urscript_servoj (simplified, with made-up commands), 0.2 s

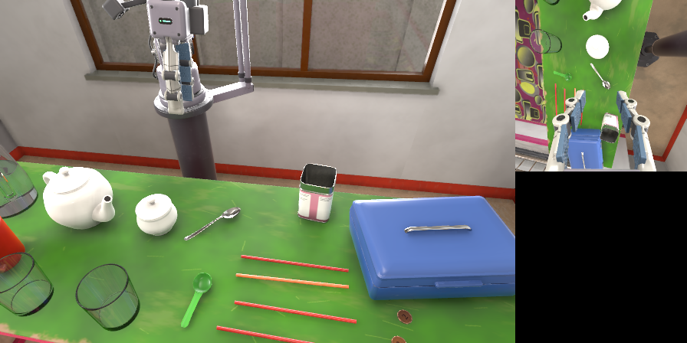R joints 9 -9 97 -7 85 -65, 346 -88 283, 6 -14 -99, -82 55 -13, 50. Camera 829 -202 519, -68 35 -65, 49 87 -4
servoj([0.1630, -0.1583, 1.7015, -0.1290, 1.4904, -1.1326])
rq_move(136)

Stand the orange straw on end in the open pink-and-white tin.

servoj([0.1337, -0.0769, 1.8068, -0.1500, 1.3883, -1.0795])
rq_move(203)
